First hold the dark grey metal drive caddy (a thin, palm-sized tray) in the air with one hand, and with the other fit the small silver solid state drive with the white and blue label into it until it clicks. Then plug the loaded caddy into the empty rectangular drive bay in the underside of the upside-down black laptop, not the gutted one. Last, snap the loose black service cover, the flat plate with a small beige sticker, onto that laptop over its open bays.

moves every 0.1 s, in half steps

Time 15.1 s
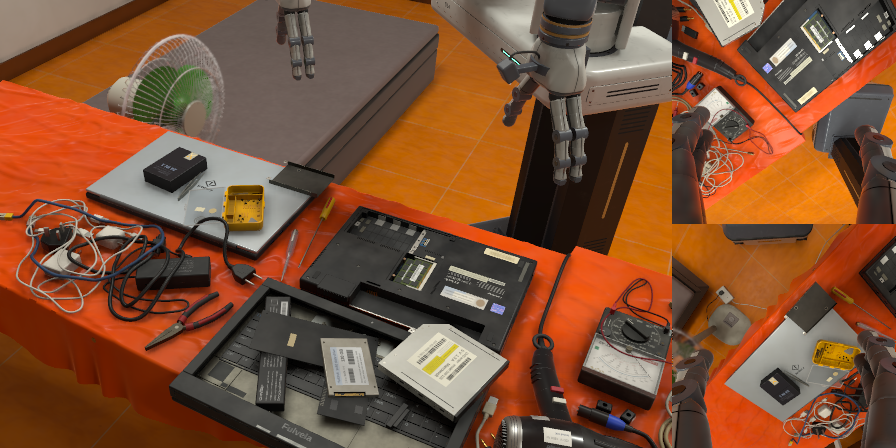C539 R476634540500600500532500405126t500425646i512574647m488574647e494578557 L564625451499600500468500595126t500575645i512426647m488426647e574572474

R501498501t500501500i500499500m500499500 L501498501t500499500i500501500m500501500
R501502501500510500500t500509500i500491500m500491500 L493504496497494500500t500491500i500509500m500509500
R501508499500524500500t500512500i500488500m500488500 L480512490492488500500t500488500i500512500m500512500
R500510497500534500500t500511500i500489500m500489500 L468520482486480501500t500489500i500511500m500511500
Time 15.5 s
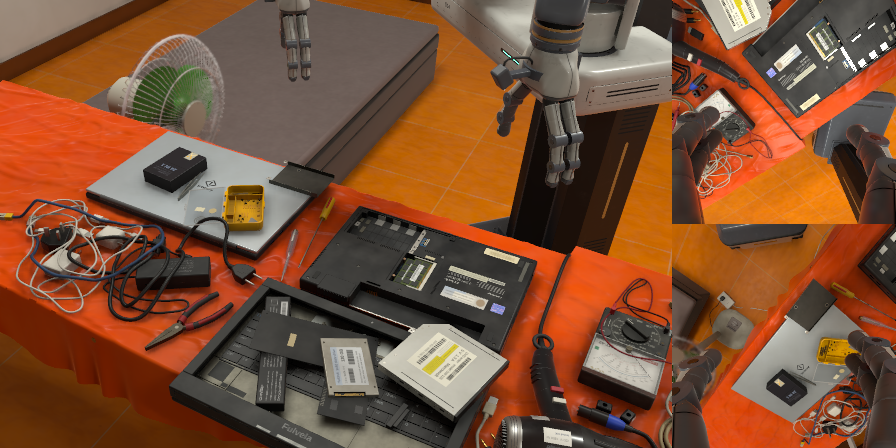C539 R476636540500600500520500402111t500435646i512563647m488563647e494579557 L561627449500600496462504593112t500565646i512436647m488436647e572573474

R500512497500538500500t500508499i500490499m500490499 L462526476483476501500t500492500i500511500m500511500
R500512497500538500500t500506500i500490500m500490500 L458530472485474502500t500493500i500511500m500511500
R500512497500536500500t500506500i500496500m500496500 L458530472483472504500t500494500i500511500m500511500
R503512497500536500500t500506500i500496500m500496500 L458530472482472505500t500494500i500511500m500511500
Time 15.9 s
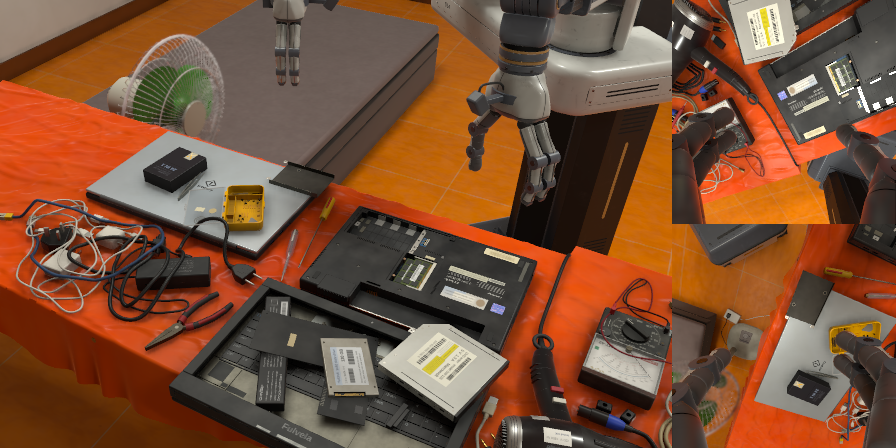C539 R476639539500600500492500400094t500443646i512554647m488554647e494582556 L552634442500599484444513582091t500556646i512449647m488449647e564579474

R503512497500536500500t500499500i500497500m500497500 L456528474482474505500t500494500i500511500m500511500
R500510497500536500500t500508501i500488500m500488500 L456528474482474505500t500493500i500511500m500511500
R500510497500536500500t500502500i500499500m500499500 L458530472480474506500t500492500i500504500m500504500
R501512499499538501500t500508500i500495500m500495500 L458530472480474506500t500491500i500504500m500504500
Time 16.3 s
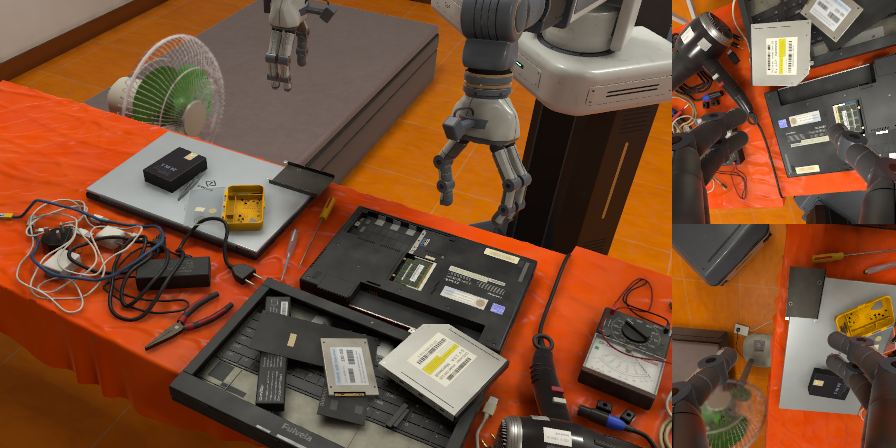C539 R476642538500600501465501406083t500448646i512548647m488548647e494584555 L542641436501596471428521566072t500548646i512459647m488459647e556586474

R501512499499538501500t500499499i500504500m500504500 L456530474482474508500t500491500
R501512499500536500500 L456528474482474511500t500500499i500503500m500503500
R500512497500536500500 L459528473482476511500t500491499i500511499m500511499
R500512497500536500500 L459530473482476511500t500498500i500502500m500502500
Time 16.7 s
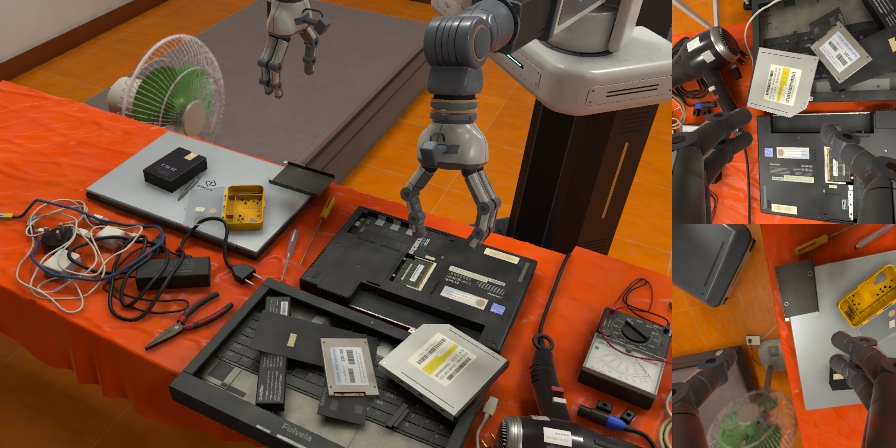C539 R476645537500600500440500420086t500447646i512551647m488551647e494587554 L533648429502591459416523548058t500540645i512466647m488466647e548594474

R501510499500536500500 L458530472481476512500t500487499i500507499m500507499
R501510499500536500500 L456530474481476512500t500501500i500495500m500495500
R500512497500536500500 L456530474482476514500t500502500
R501512496500536500500 L458530472482478514500
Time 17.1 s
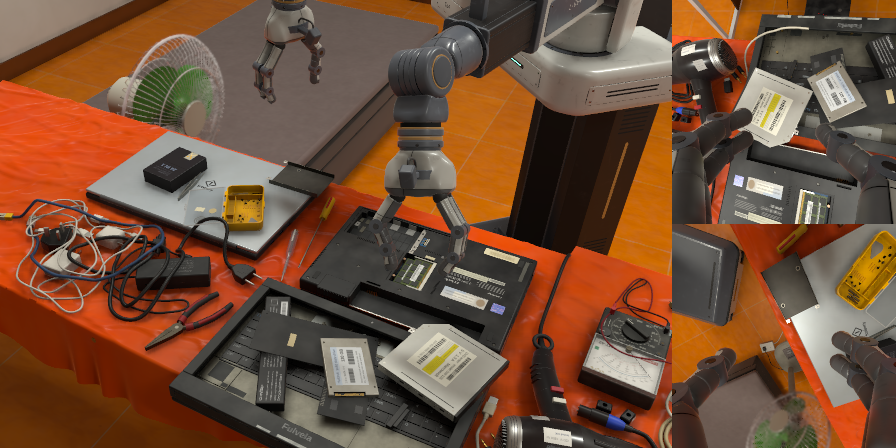C539 R476648536501600501421501439086t500447645i512551647m488551647e493590553 L523655422502585448406520529059t500539645i512463646m488463646e539602474

R503512497500538500500 L458530472481478515500i500498500m500498500
R501512499500538500500 L459530473481478515500
R500512497500536500500 L461530475482478516500
R500510497500536500500 L462532476482480516500
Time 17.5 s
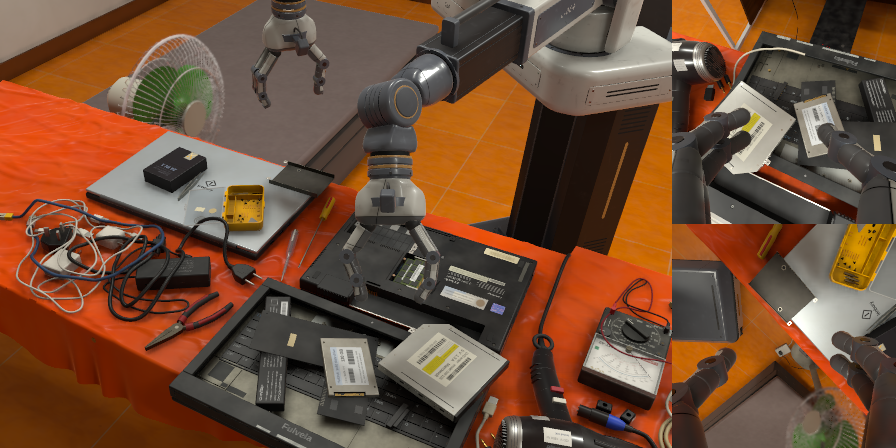C539 R476651535501600501407501464086t500447645i512551647m488551647e493592552 L514662415503578437401512510061t500540645i512462646m488462646e531612473

R501510499500536500500 L459536476482482516500
R501512499500536503500 L461542475484484515500
R503512497500536503500 L465548476488486513500
R503512497500536500500 L469546480491490510500
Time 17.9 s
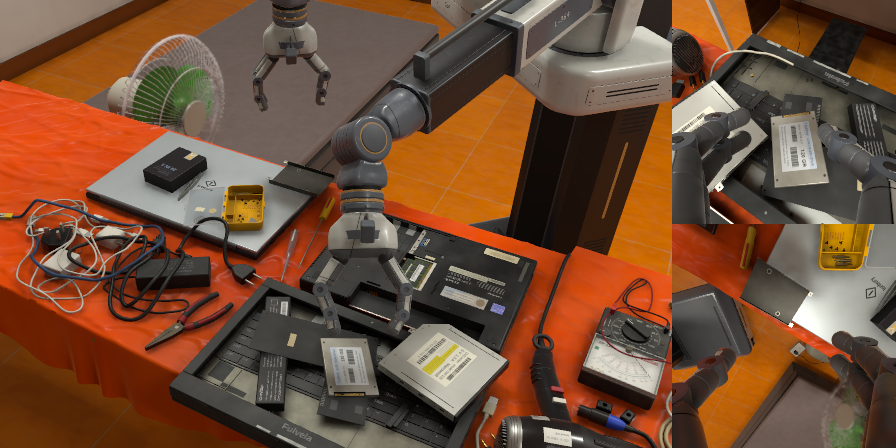C539 R476654534500600501400500491087t500447645i512551647m488551647e494595551 L506673409503571430400502497061t500540645i512462646m488462646e522624471

R500510497500536500500 L475538485492492509500
R500510497500538500500 L484524491493494507500
R501512499500538500500 L494508497
R503512497500536500500
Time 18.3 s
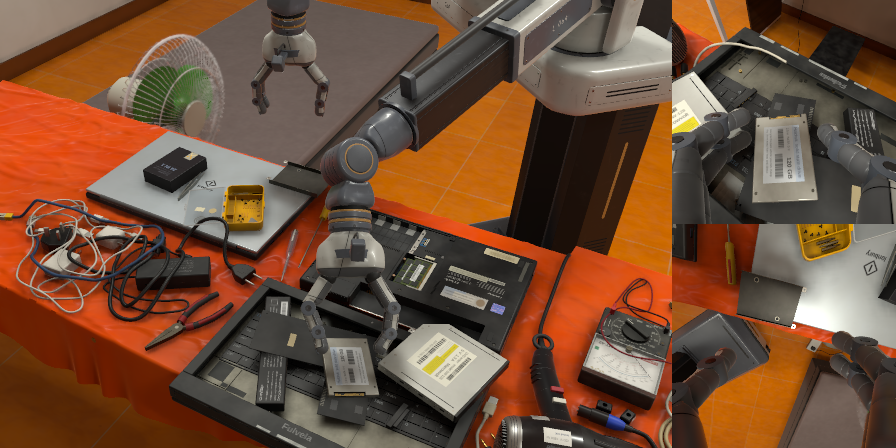C539 R476658533501600501402501519087t500447645i512551647m488551647e493597550 L503677407503569427400498494061t500540645i512462646m488462646e519630469

R503512497500536500500
R500512497500536500500
R500510497499536501500
R501510499500536503500
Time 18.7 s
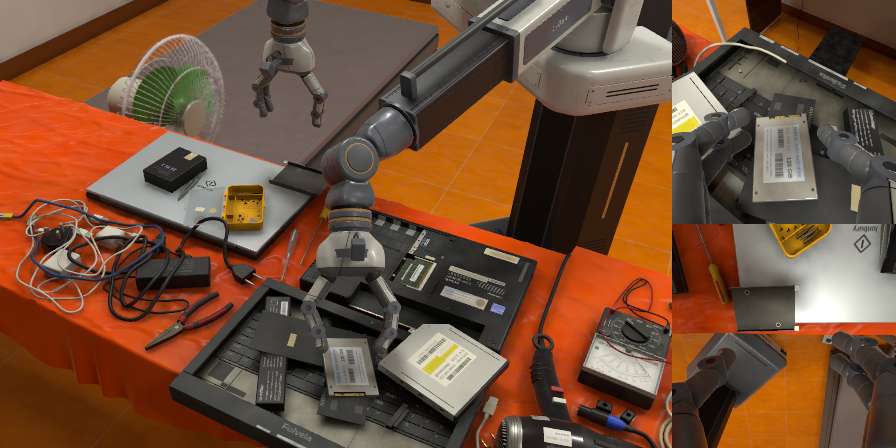C539 R475661532501600501411500545087t500447645i512551647m488551647e493600550 L503677407503569427400498494061t500540645i512462646m488462646e519630470

R503512497501536501500
R501512496500536500500
R500512497500536500500
R501510499500538500500
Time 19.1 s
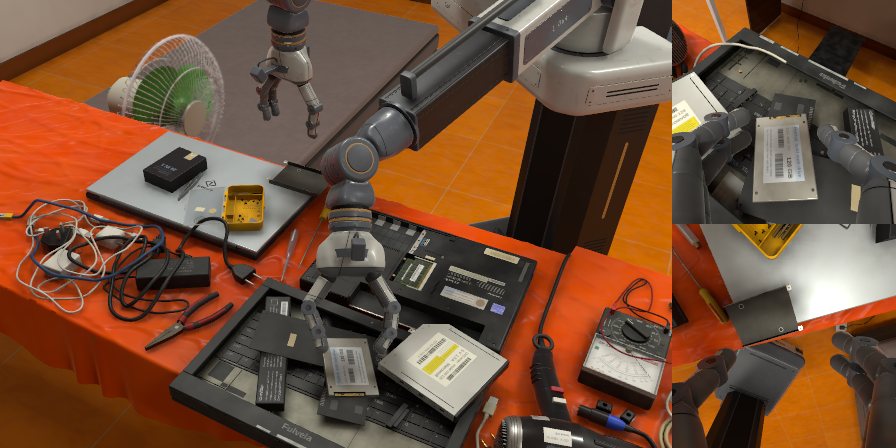C539 R475664531501600501427500568087t500447645i512551647m488551647e493603548 L503677407503569427400498494061t500540645i512462646m488462646e519630470

R501510499500538500500
R501510499500536500500
R500512497500536500500
R501512496500536503500
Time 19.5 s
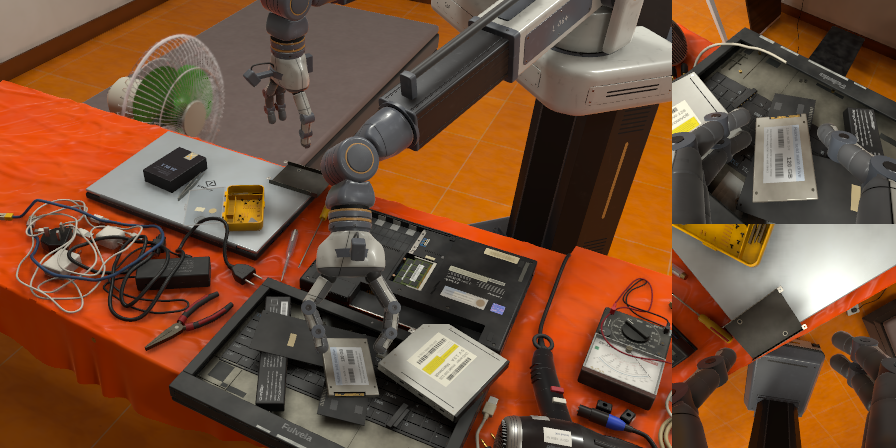C539 R475667530501600501448499586087t500447645i512551647m488551647e492605548 L503677407503569427400498494061t500540645i512462646m488462646e519630470

R503512497500536503500
R501512499500536500500
R500510497500536500500
R500510497500538500500
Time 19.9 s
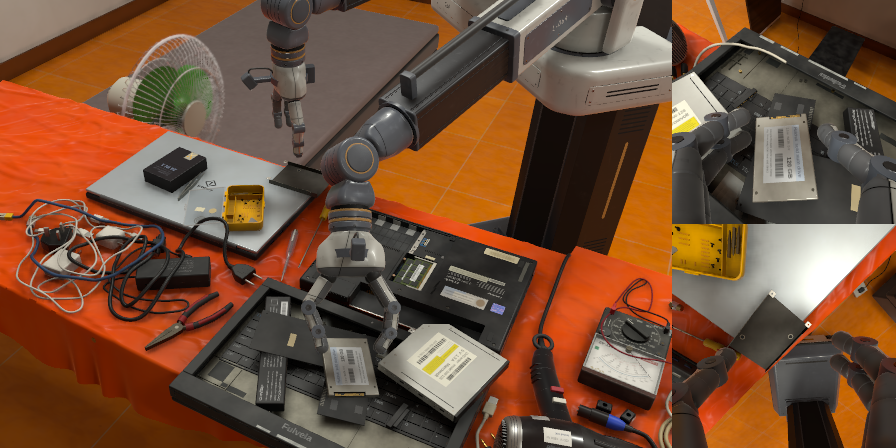C539 R475670529501600501470499595087t500447645i512551647m488551647e493608547 L503677407503569427400498494061t500540645i512462646m488462646e519630470

R501512499500538500500
R501512499500536500500
R501512499501536501500
R501512496501536501500
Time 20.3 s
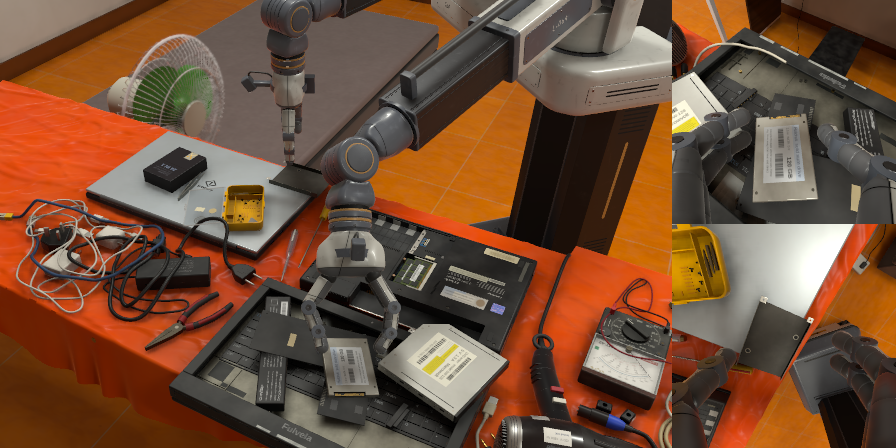C539 R475673528501600502502498600087t500447645i512551647m488551647e492610546 L503677407503569427400498494061t500540645i512462646m488462646e519630470

R501510496499536501500
R500510497499536501500
R501510499500536500500
R501512499501536501500
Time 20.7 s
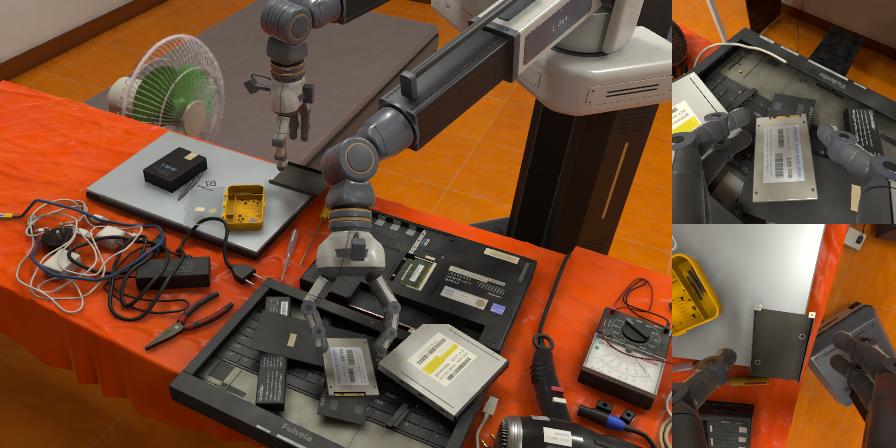C539 R475676527501600502529498596087t500447645i512551647m488551647e492613545 L503677407503569427400498494061t500540645i512462646m488462646e519630470

R501512499501538501500
R501508499500528500500
hold
hold
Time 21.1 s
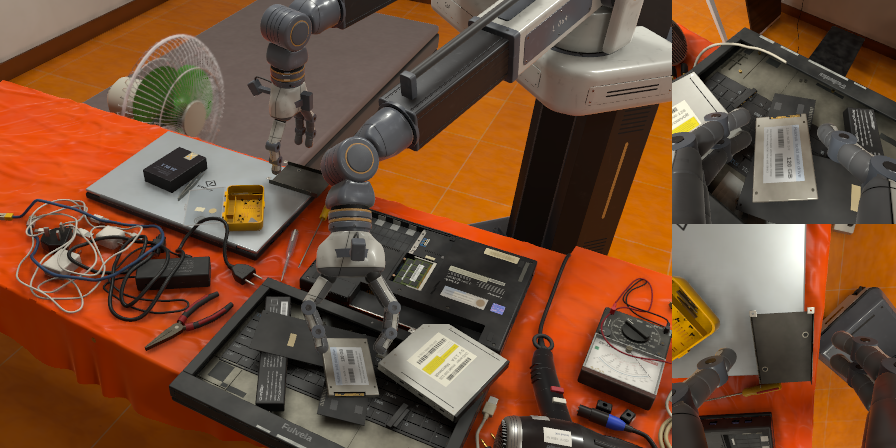C539 R475678527501600502544498590087t500447645i512551647m488551647e492615544 L503677407503569427400498494061t500540645i512462646m488462646e519630470

hold
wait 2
R503494503 L503494503
L503492503
hold
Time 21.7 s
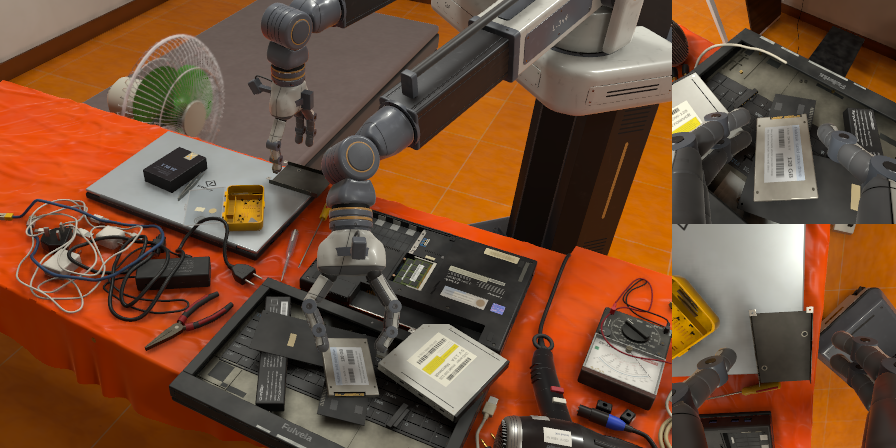C539 R475677527501600502544498590087t500447645i512551647m488551647e492614544 L503677408503569427400498494061t500540645i512462646m488462646e519630470

hold
hold
R501518501497500503500 L502514510
R501536501496502504500 L499530518500500497500
R500536503 L498530517
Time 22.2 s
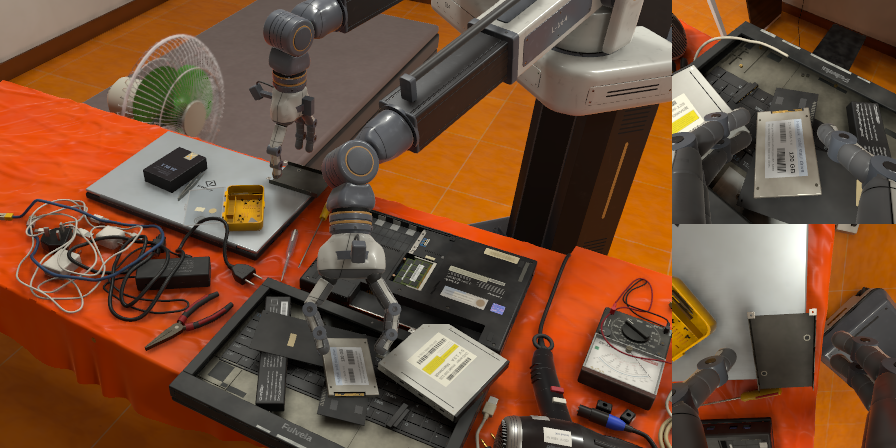C539 R475682527500600500544500590087t500447645i512551647m488551647e493618545 L503680409504569427400499494061t500540645i512462646m488462646e519633471

R500528503497500503500 L499522513
R501520501 L502516507
R501516501 L502514504
R501516501 L501514501
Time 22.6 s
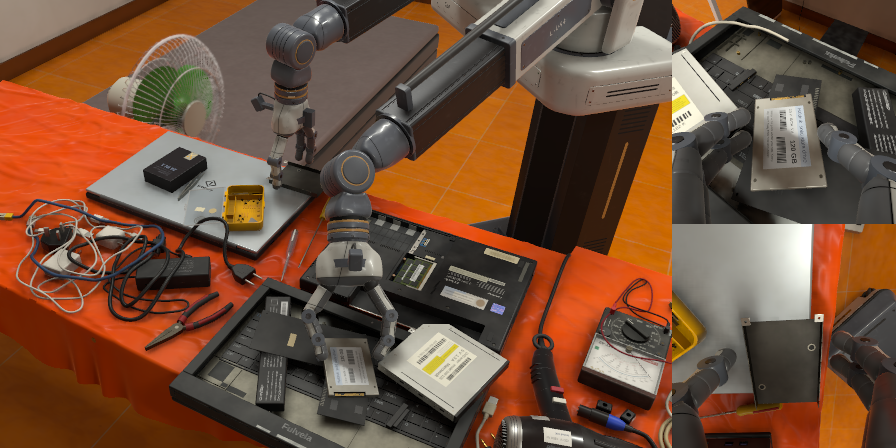C539 R475687527498600499544501590087t500447645i512551647m488551647e494623545 L503685411504569427400499494061t500540645i512462646m488462646e518637472

R501514501 L501514501
R501508501
L501500501
L501500501
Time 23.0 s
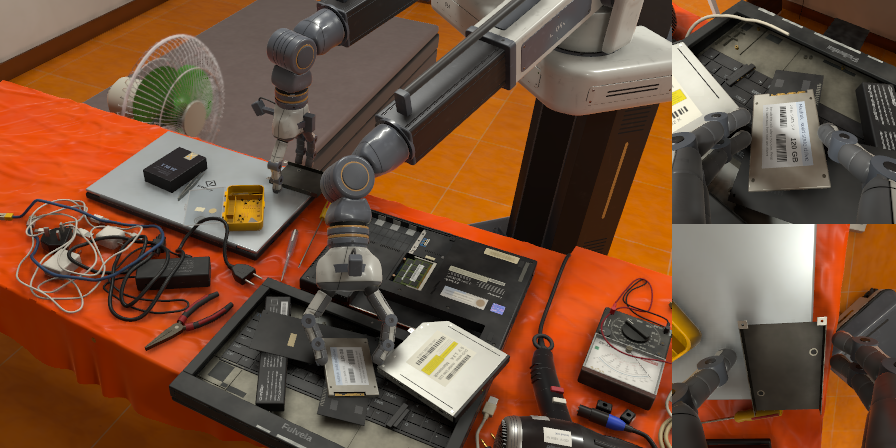C539 R475689527498600499544502590086t500447645i512551647m488551647e494624546 L503687411504569427400499494061t500540645i512462646m488462646e518639472

hold
Lt500499500i500499500
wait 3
Rt500511501i500492500m500492500 Lt500492500i500508500m500508500
Rt500515501i500489500m500489500 Lt500488500i500512500m500512500
Rt500514500i500489500m500489500 Lt500488500i500512500m500512500
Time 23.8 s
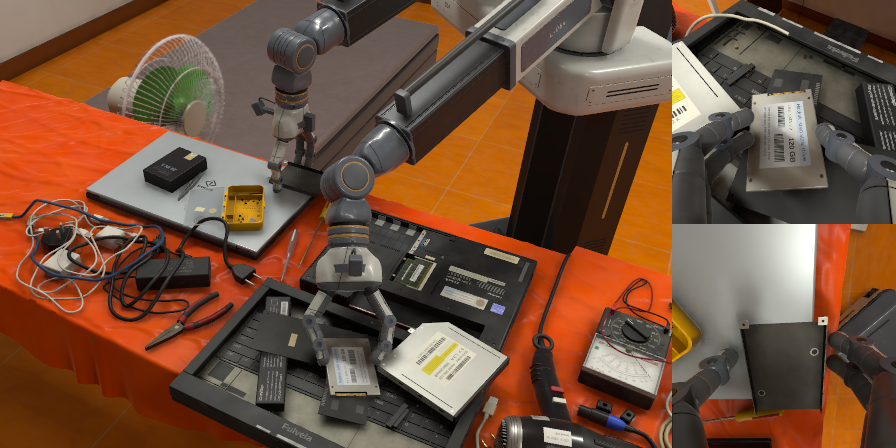C539 R475689527498600498544503590077t500451646i512545647m488545647e494624546 L503687411504569427400499494052t500536646i512468646m488465647e518639472

Ri500488500m500488500 Lt500488500i500511500m500500499
Rt500500499i500497500m500497500 Lt500499499i500505500m500499499
Rt500511499i500490499m500490499 Lt500500499i500504500
Rt500523497i500483497m500483497 Lt500494498i500502499m500507499
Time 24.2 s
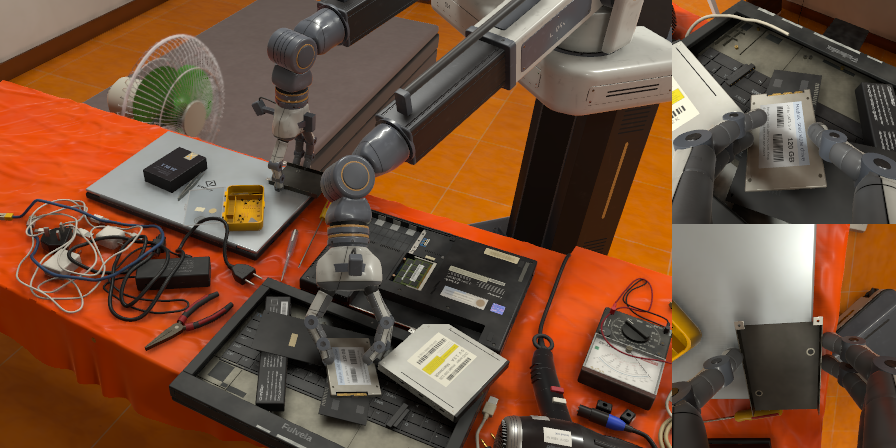C539 R475689527498600498544502590069t500454645i512539647m488540647e494624546 L503687411504569427400499494043t500531645i512477646m488465646e518639472

Rt500528495i500481496m500480496 Lt500488497i500505498m500511498
Rt500531495i500478496m500477496 Lt500484496i500508497m500514498
Rt500532494i500478496
Rt500531495 Li500504499
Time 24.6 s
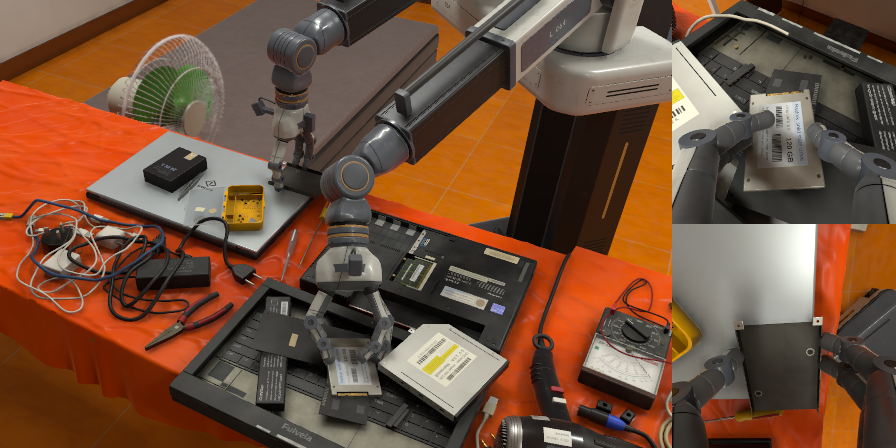C539 R475689527498600498544503590067t500454645i512539647m488539647e494624546 L502687411504569427400499494038t500529645i512485644m488463647e518639472

Rm500478496
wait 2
R502496504 L500496500
R500488503 L497494500
R501482501 L494490500
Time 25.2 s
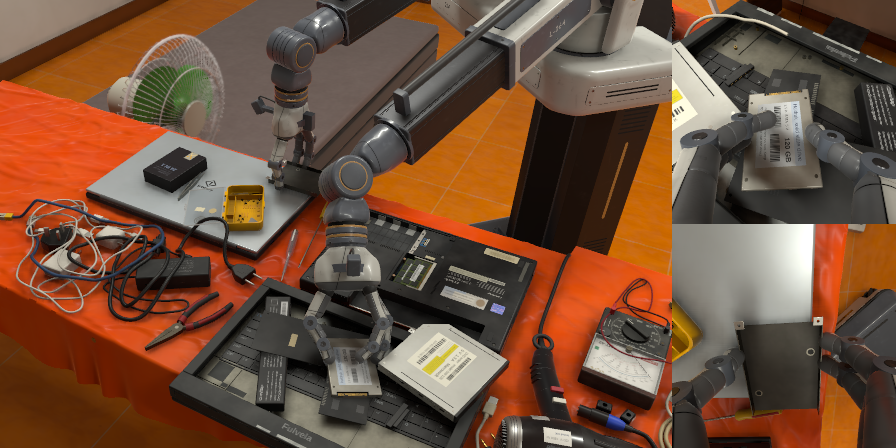C539 R475688527498600499544502590067t500455645i512539647m488539647e494624546 L502687411504569427400500494037t500528645i512485644m488462647e518638472

R501480501 L493484499
R501480501 L494478500
R500480500 L496474502
R500472500 L496470502
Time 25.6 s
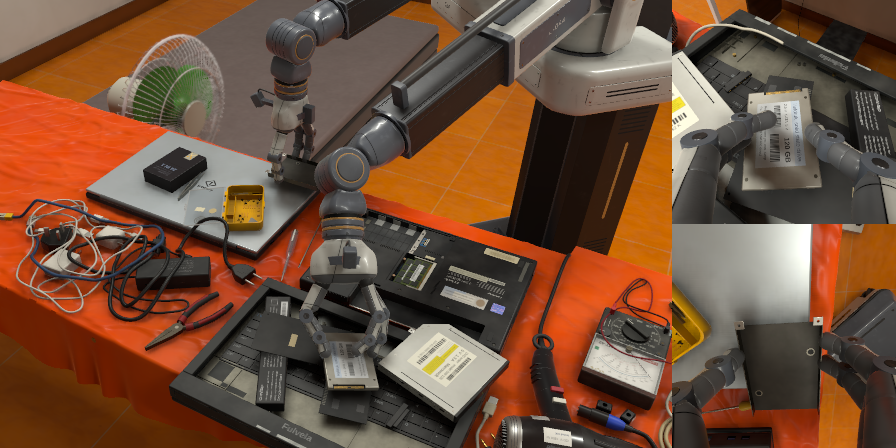C539 R475684527498600499544501590067t500455645i512539647m488539647e494620546 L500683411504569428400499494037t500528645i512485644m488462647e516635472

R497462500 L497466500
R484452499 L499456501
R469446499500502500500 L497448506
R453442495500504500500 L494444519503506497500
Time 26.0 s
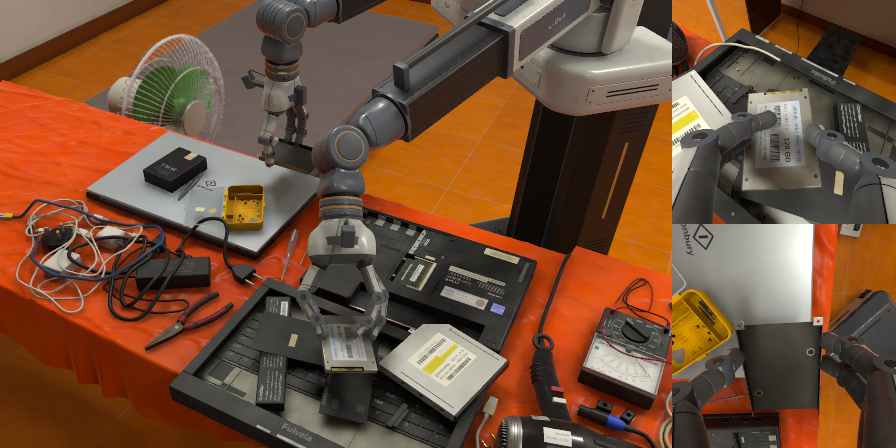C539 R472675526498600499545501589067t500455645i512539647m488539647e490613545 L500675411504569427400499494037t500528645i512485644m488462647e516628472

R443442494500506500500 L493448531507512495500
R443446494 L493456540512520492500
R447452495500504500500 L493466543515528489500
R456462495500504500500 L492472547515532489500
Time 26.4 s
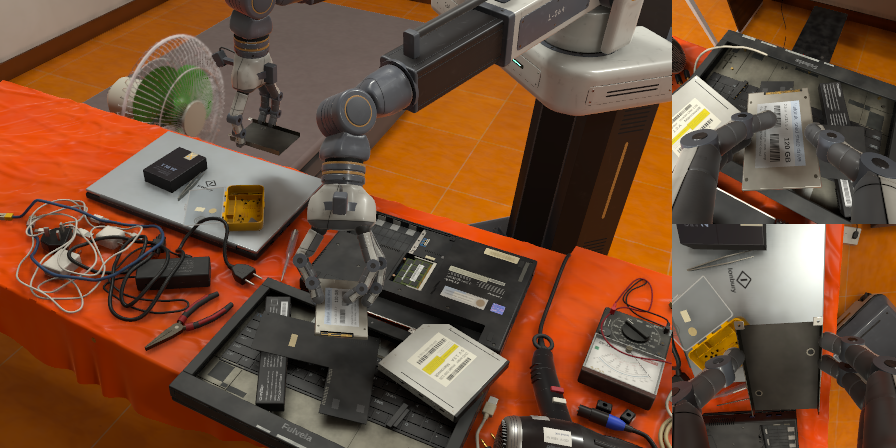C539 R458663524499600500548501588067t500455645i512539647m488539647e479603542 L498665420496575434401506512037t500528645i512485644m488462647e518618476

R466470496 L490472553514534491500
R482482499 L490472556514534491500
L491472554512534492500
R503496503 L491472554512534492500
